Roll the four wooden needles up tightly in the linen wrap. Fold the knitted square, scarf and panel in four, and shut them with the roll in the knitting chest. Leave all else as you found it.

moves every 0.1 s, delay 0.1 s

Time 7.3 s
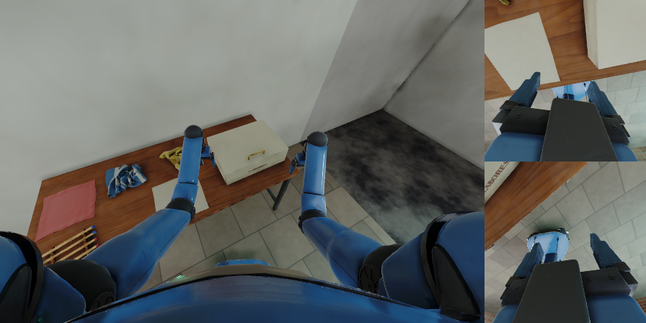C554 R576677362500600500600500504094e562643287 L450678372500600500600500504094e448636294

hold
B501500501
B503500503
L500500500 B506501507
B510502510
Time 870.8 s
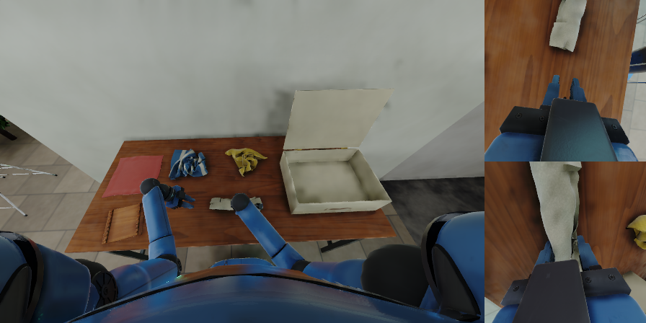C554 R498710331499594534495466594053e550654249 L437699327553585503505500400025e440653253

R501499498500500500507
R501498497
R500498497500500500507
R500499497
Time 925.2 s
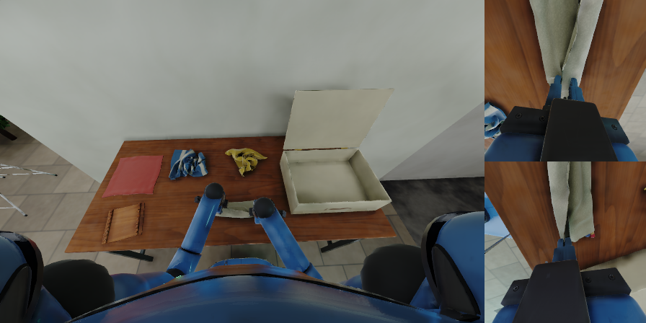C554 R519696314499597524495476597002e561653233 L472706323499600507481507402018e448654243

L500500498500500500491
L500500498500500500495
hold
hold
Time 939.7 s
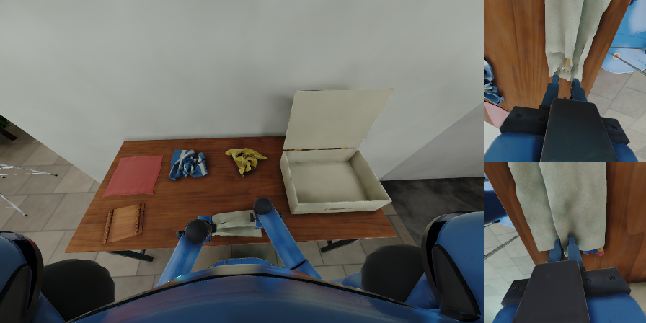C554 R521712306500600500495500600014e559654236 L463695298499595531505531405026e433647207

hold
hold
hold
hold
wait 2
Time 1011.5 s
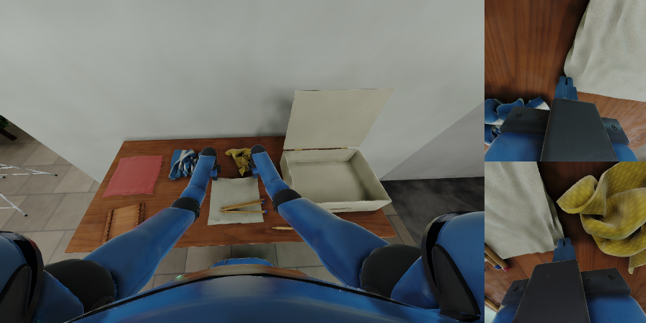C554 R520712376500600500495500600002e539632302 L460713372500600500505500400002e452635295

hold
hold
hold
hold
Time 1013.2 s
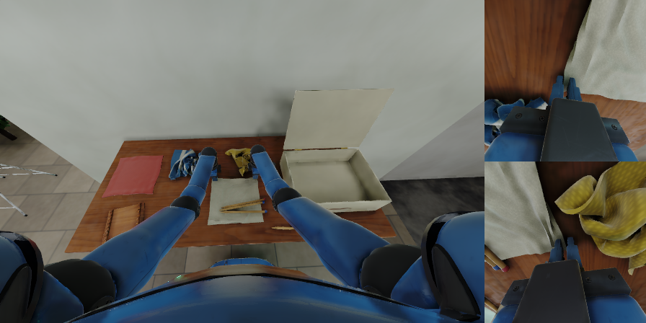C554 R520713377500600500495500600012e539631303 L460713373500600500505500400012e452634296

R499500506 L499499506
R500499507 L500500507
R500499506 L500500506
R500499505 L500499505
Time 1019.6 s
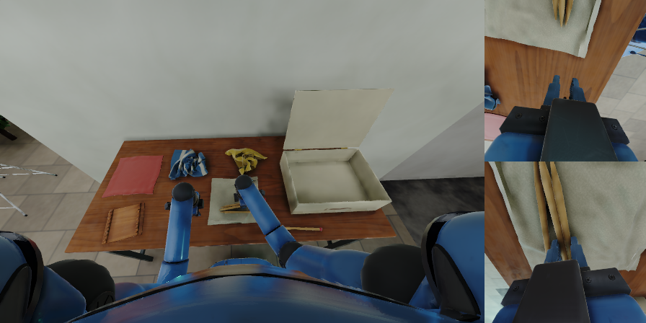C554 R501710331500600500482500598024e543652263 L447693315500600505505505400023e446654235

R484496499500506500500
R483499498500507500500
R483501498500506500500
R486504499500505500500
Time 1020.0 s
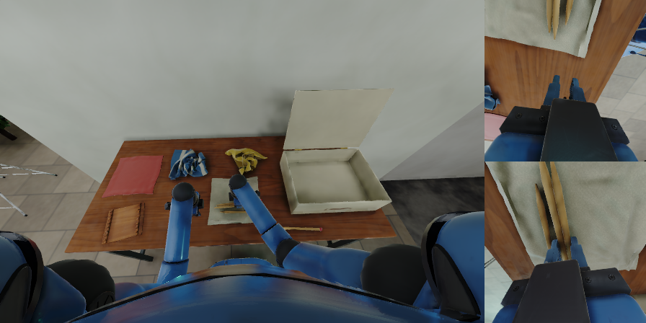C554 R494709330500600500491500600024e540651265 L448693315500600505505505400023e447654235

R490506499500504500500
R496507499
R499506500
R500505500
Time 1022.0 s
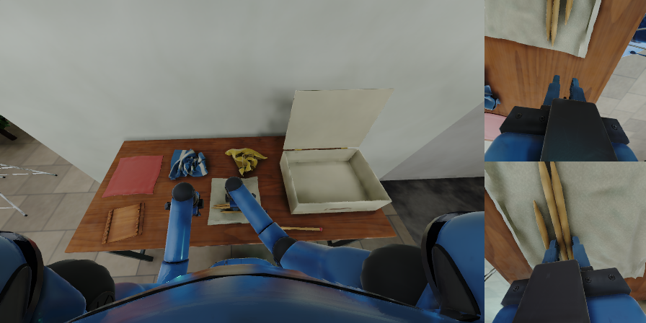C554 R491713330500600500495500600030e538650266 L447693315500600505505505400023e446654235

R500498500
R500495500
R500491499
R501487499
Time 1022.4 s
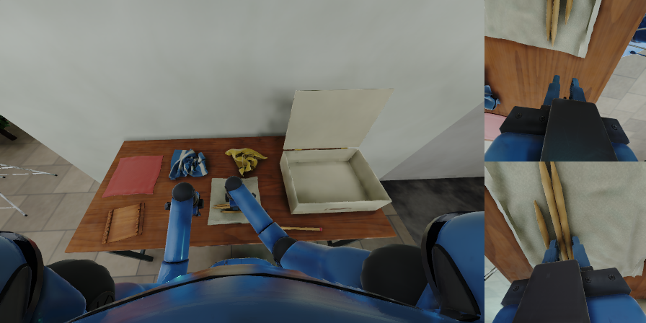C554 R491711330500600500495500600030e538650266 L448693315500600505505505400023e446654235

R504487497
R509490493500501500500
R512494490500501500496
R514497489500501500500
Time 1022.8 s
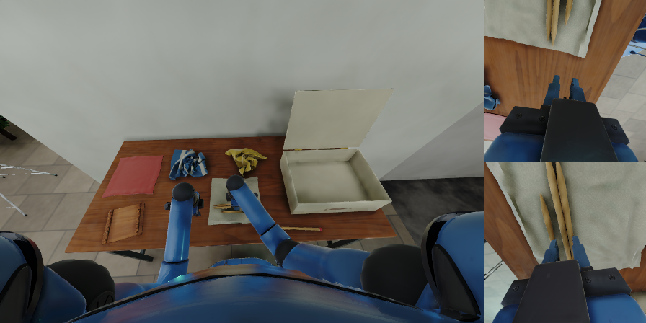C554 R495707328500600500496500600030e541651263 L448693315500600505505505400023e447654235

R515499488500501500494
R515500488500502500500
R513502489
R510506492
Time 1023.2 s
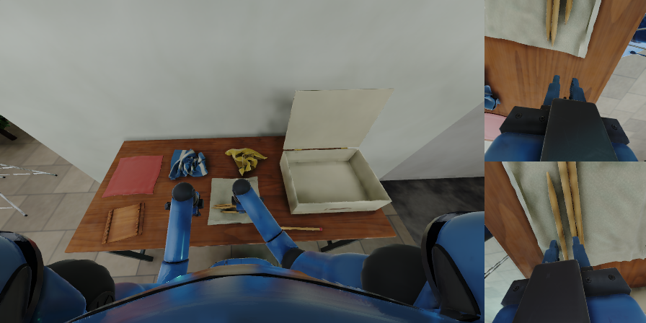C554 R501707323500600500498500600024e546653257 L447693315500600505505505400023e446654235

R506508496
R503509498
R500508500
R500508500
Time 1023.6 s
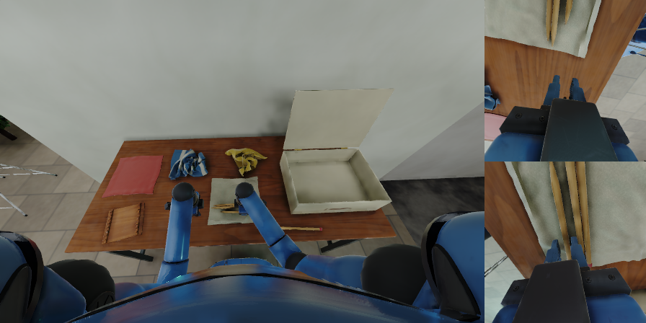C554 R503711321500600500498500600024e547653255 L447693315500600505505505400023e446654235

R500507500
R500505500
R500503500
hold
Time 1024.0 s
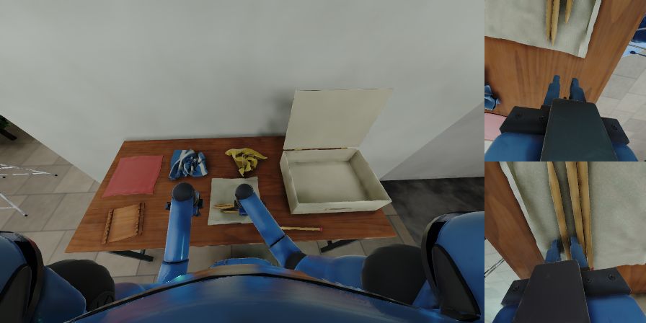C554 R503713322500600500498500600024e547653255 L447693315500600505505505400023e446654235

R500501500
R500500500500500500492
hold
hold
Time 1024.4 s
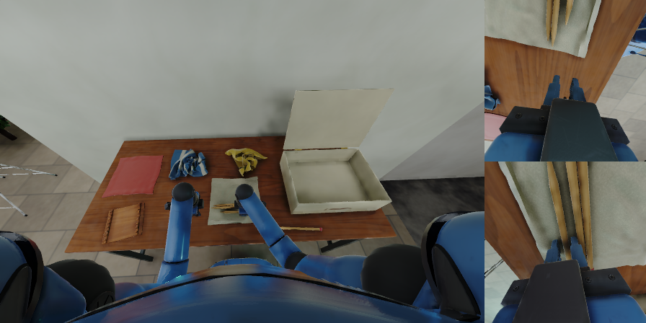C554 R503713322500600500498500600023e547653255 L448693315500600505505505400023e446654235

hold
R500500500500500500493
hold
hold
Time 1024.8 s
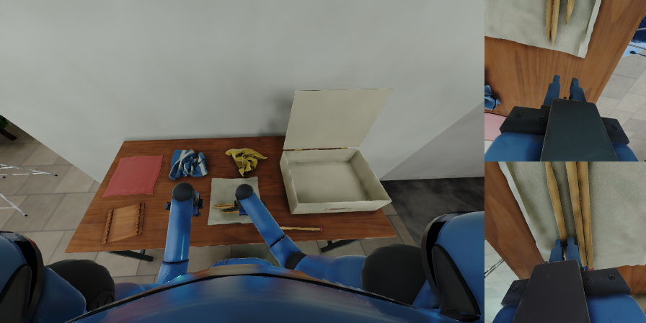C554 R503713322500600500498500600011e547653255 L447693315500600505505505400023e446654235

hold
R500500500500500500497
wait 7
R500497500
R499494500
R497492500
R494492500
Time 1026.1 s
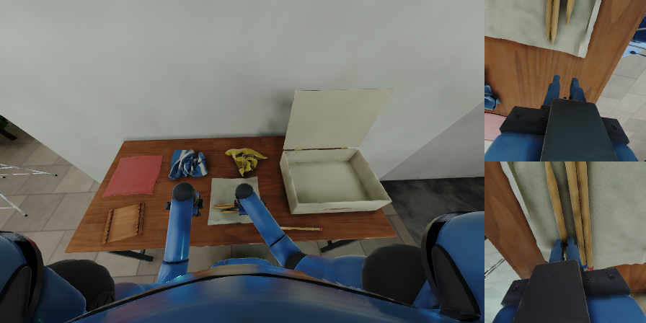C554 R502711322500600500498500600011e547653255 L447693315500600505505505400023e446654235

R489494501500499500500
R486498501
R484500501500499500500
R484500501500499500500
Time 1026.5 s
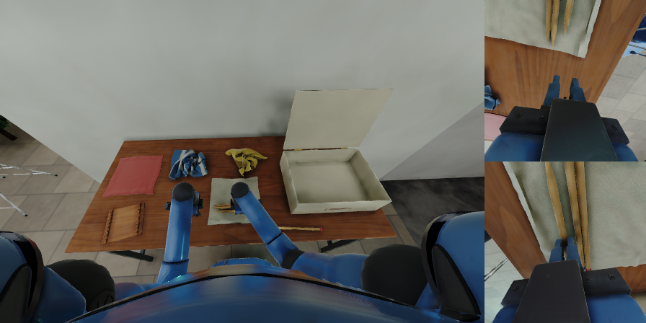C554 R496710322500600500497500600011e544653258 L448693315500600505505505400023e446654235

R486502501500499500500
R490504501500499500500
R494505501
R498505500
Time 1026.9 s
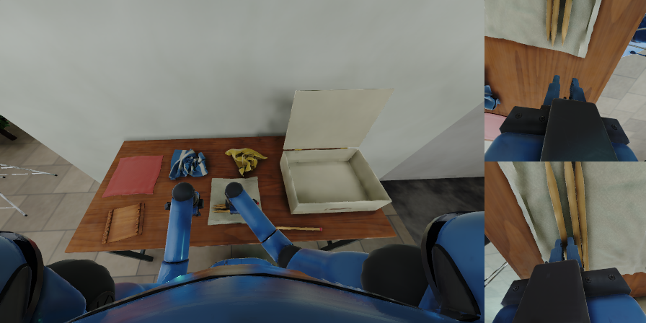C554 R492711323500600500495500600011e542652260 L448693315500600505505505400023e446654235

R500504499
R500503500
R500502500
R500501500500500500505
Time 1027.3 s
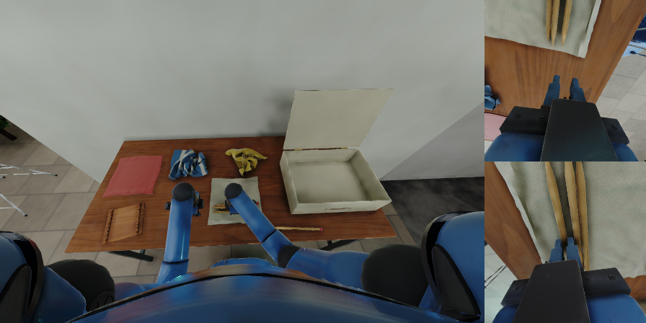C554 R492713323500600500495500600011e541652260 L447693315500600505505505400023e446654235

hold
hold
R501500499
hold
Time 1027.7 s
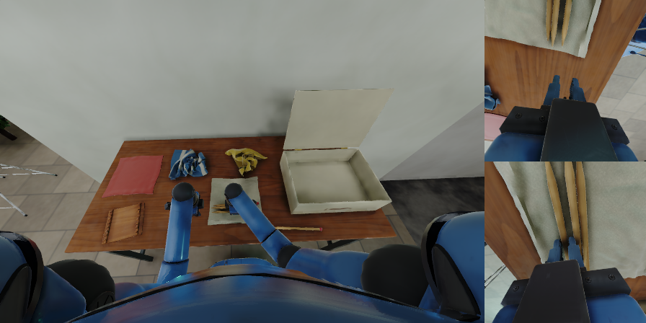C554 R492713322500600500495500600016e541652260 L448693315500600505505505400023e446654235

hold
hold
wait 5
R500498500
R500496500
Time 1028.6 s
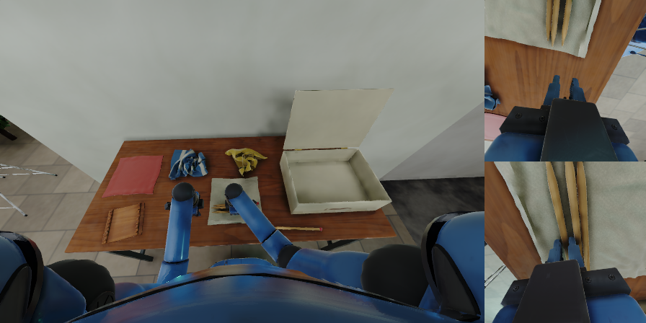C554 R492713322500600500495500600016e541652260 L447693315500600505505505400023e446654235

R500493500
R500491500500500501506
R500490501
R500491502500500500537
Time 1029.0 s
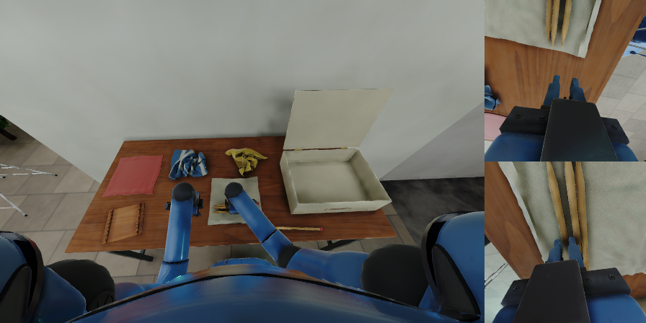C554 R492710322500600500495500600016e542652260 L448693315500600505505505400023e446654235

R499492506
R499495508500500500540
R500498509500500500536
R500500509
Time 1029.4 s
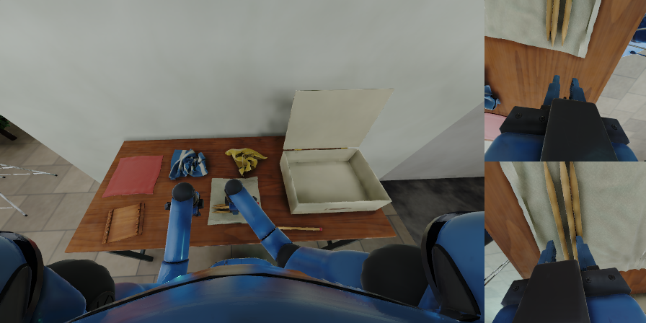C554 R492707325500600500495500600056e540651262 L448693315500600505505505400023e446654235

R500501507
R500502504
hold
hold
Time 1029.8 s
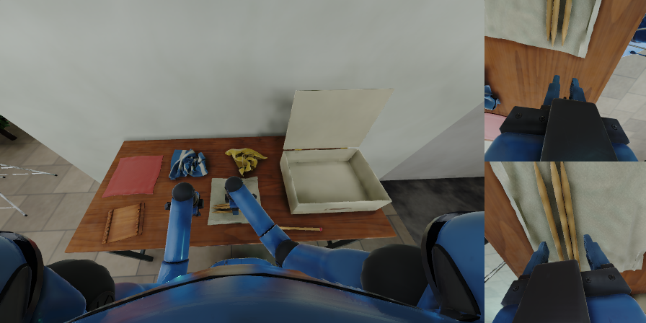C554 R492708328500600500495500600070e540651264 L447693315500600505505505400023e446654235

hold
R500503501
R500507503
R499509502
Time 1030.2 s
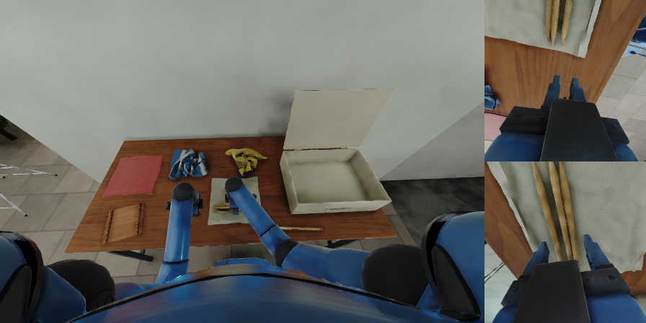C554 R492710328500600500495500600070e539651264 L447693315500600505505505400023e446654235

R500509501
R500507500
R500504500
R500502499
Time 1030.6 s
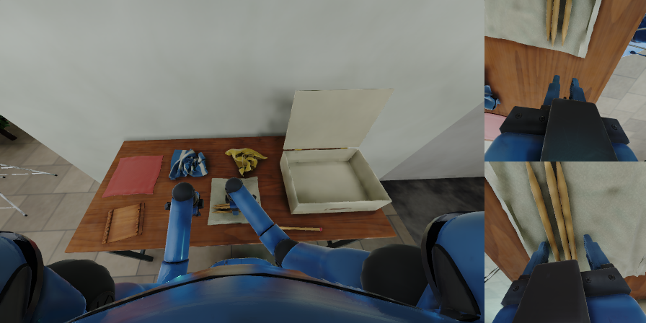C554 R491712329500600500495500600070e539651264 L448693315500600505505505400023e446654235

R500502500
R500501500500500500495
hold
hold
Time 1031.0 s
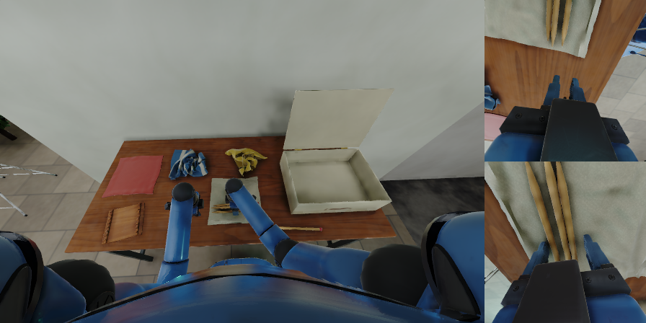C554 R491713329500600500495500600070e539651264 L448693315500600505505505400023e446654235

hold
hold
hold
R500500500500500500495
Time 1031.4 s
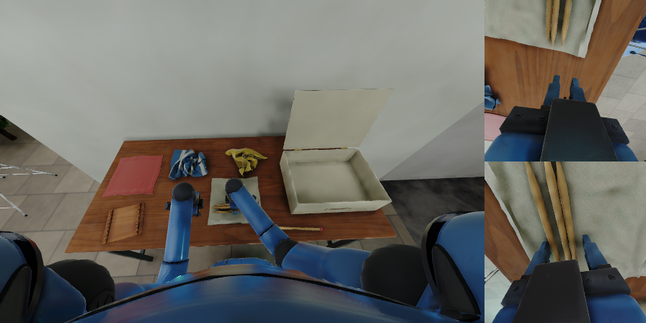C554 R491713329500600500495500600065e539651264 L447693315500600505505505400023e446654235

hold
R500500500500500500496
hold
R500499500500500500496
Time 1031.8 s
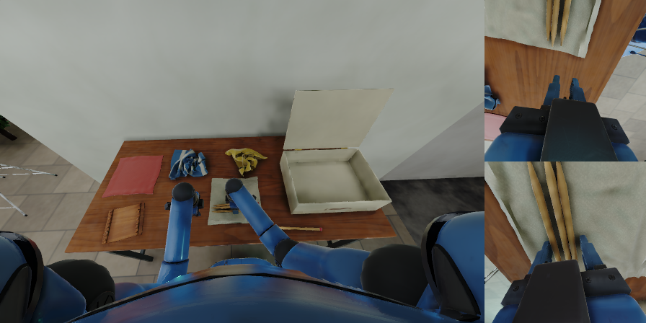C554 R492713329500600500495500600056e539651264 L448693315500600505505505400023e446654235

hold
hold
R500500500500500500496
hold
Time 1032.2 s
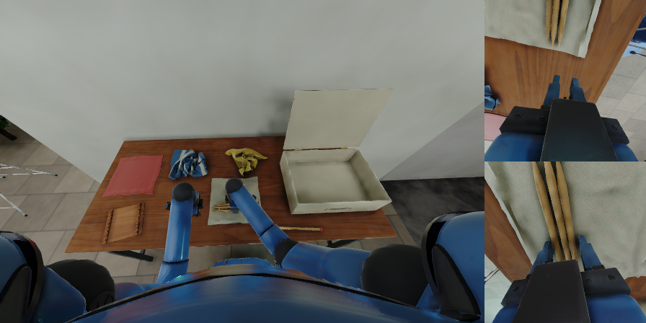C554 R491713329500600500495500600048e539651264 L448693315500600505505505400023e446654235

R500500499500500500496
hold
hold
R500500500500500500496
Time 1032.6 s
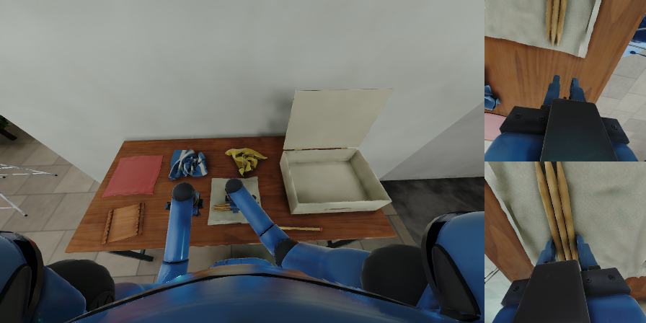C554 R491713328500600500495500600044e539651264 L447693315500600505505505400023e446654235

hold
hold
hold
hold
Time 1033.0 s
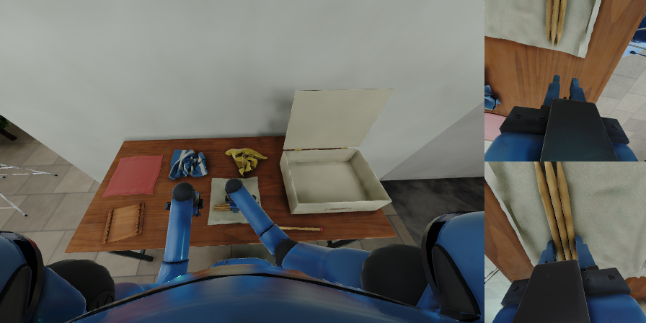C554 R491713328500600500495500600040e539651264 L448693315500600505505505400023e446654235

hold
R500499500500500500506
hold
hold
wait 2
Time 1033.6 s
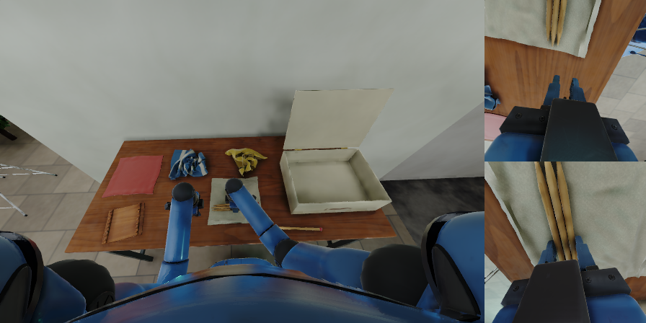C554 R491713328500600500495500600046e539651264 L448693315500600505505505400023e446654235

hold
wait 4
R500493500
R501485500
R503478498
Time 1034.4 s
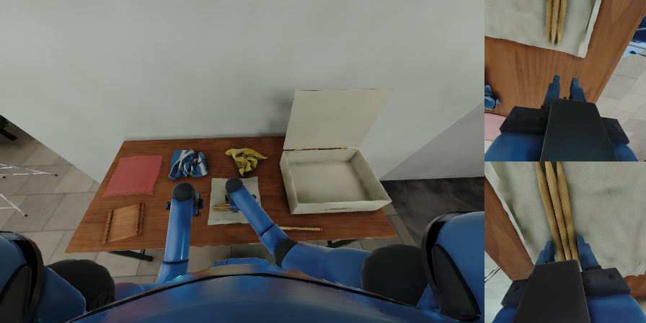C554 R492710328500600500495500600046e539651264 L448693315500600505505505400023e446654235

R508474496500500500496
R519478492501500500500
R531486487502501500493
R537492485
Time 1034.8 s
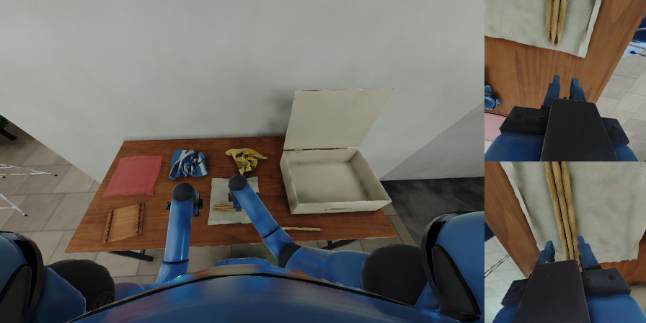C554 R498701326499600501495499600046e542652261 L448693315500600505505505400023e447654234

R537494484502501499500
R537495484502501499497
R537496485502501500494
R536496485502501500500
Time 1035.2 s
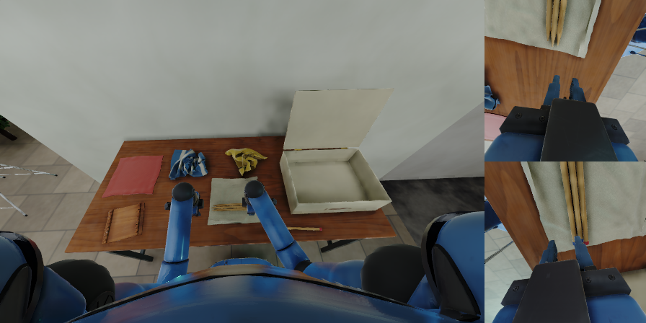C554 R516698318499600505497495600033e553654246 L447693315500600505505505400023e446654235

R536495485502501499497
R537495485502501499500
R537495484502501500497
R537495484502501500500
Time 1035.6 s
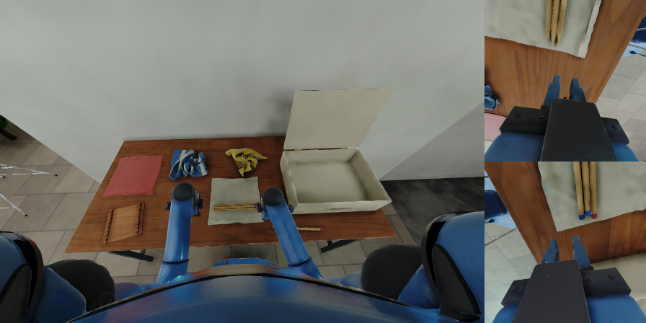C554 R530696313499600508499492600027e557654236 L447693315500600505505505400023e446654235

R537496485502501499500
R537500486501501499500
R537505487501501500500
R537509489501501500500
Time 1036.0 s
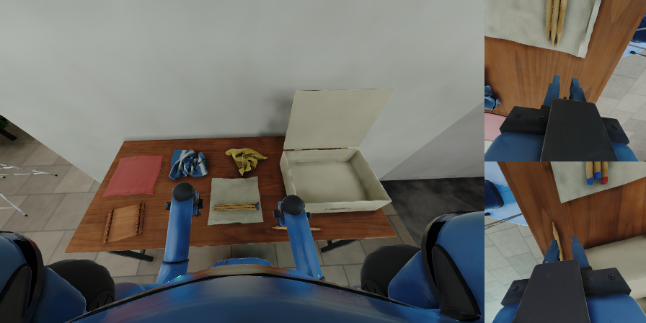C554 R549696305499599510500490599027e556651221 L447693315500600505505505400023e446654235

R536512490500501499500
R534513491500502499500
R530512492
R523509494
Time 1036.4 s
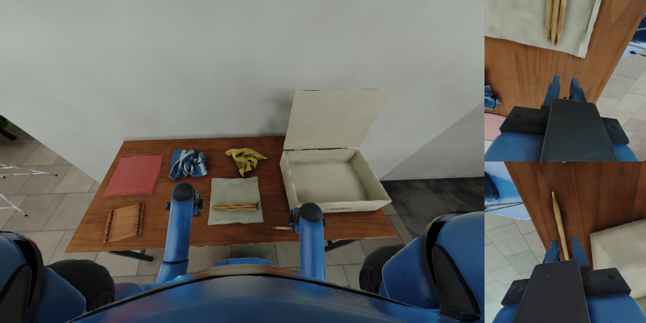C554 R563701301499599511502489599027e549650217 L447693315500600505505505400023e446654235

R516507496
R509504498
hold
hold
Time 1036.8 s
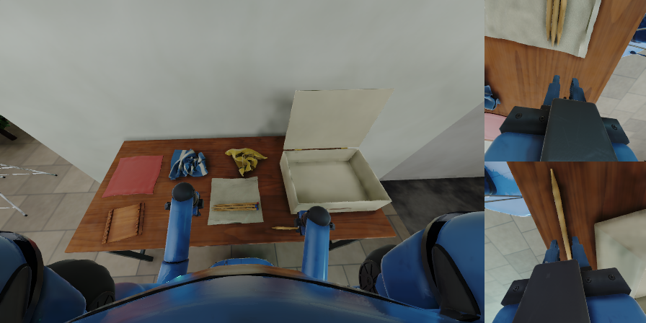C554 R568703300499599511502489599027e547650217 L447693315500600505505505400023e446654235

hold
hold
R501506501
R503513501
R503516501
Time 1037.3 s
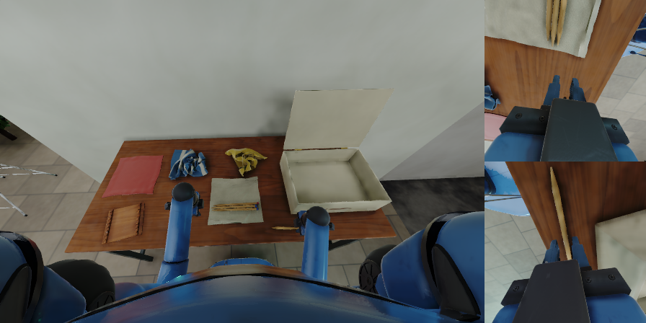C554 R568706300500599511502489599027e547650218 L448693315500600505505505400023e446654235

R503515501
R502512501
R501510501
R500507500
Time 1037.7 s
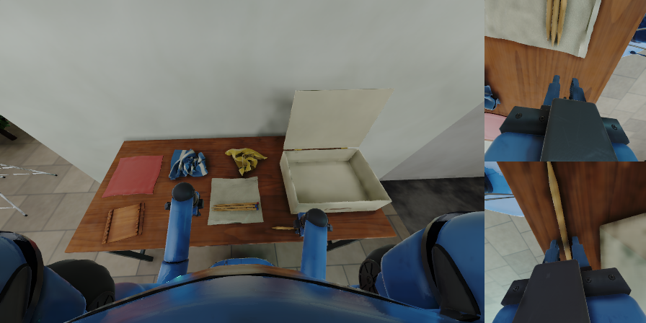C554 R569711301499599511502489599027e546650218 L447693315500600505505505400023e446654235

R500505500
R500503500
hold
hold
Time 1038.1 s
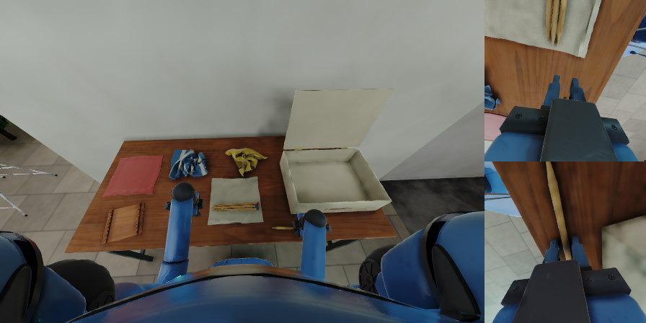C554 R569713301500599511502489599027e546650218 L447693315500600505505505400023e446654235

R500500500500500500490
hold
hold
hold
R500500500500500500491
